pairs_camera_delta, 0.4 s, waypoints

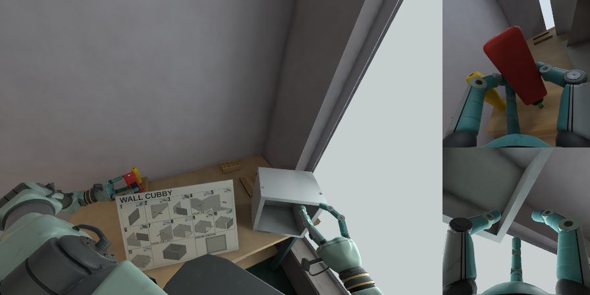R 288 207 471, -13 -58 80, 0 -81 -59, 59, tips 0 -37 146, 33 19 146, -32 19 146. L -406 170 699, 88 -23 41, 47 48 -74, 32, tips 0 40 145, 6 -15 142, -6 -16 141. Base. Head 28 36. Camera 1506, 0 -81 -59

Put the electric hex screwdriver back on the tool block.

R: position x=+0 y=+0 z=+0 rotation rx=-0.1 ry=-0.3 rz=+0.0 grip=+1 thumb thumb_x=+0 thumb_y=-1 thumb_z=+0 index index_x=+0 index_y=+0 index_z=+0 middle middle_x=+0 middle_y=+0 middle_z=+0 | L: position x=+0 y=+0 z=+1 rotation rx=+0.0 ry=+0.2 rz=+0.3 grip=+36 thumb thumb_x=+0 thumb_y=+19 thumb_z=+1 index index_x=+28 index_y=-12 index_z=+3 middle middle_x=-28 middle_y=-11 middle_z=+4 | base forward=+0 left=+0 turn_left=+0.0 | head pan=+0.3 tilt=+0.0
